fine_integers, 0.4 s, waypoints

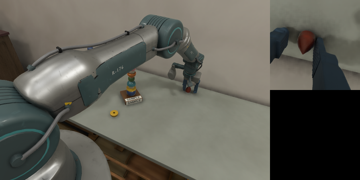R 824 -216 800, 34 0 -94, 2 100 0, 49. Base. Camera -17 -240 1352, 73 32 -60, 42 -90 4
82361,-21608,79958,267,27917,-25,4862,0,0,0

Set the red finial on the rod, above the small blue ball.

82364,-21601,79887,270,27853,0,574,-3,2,-1
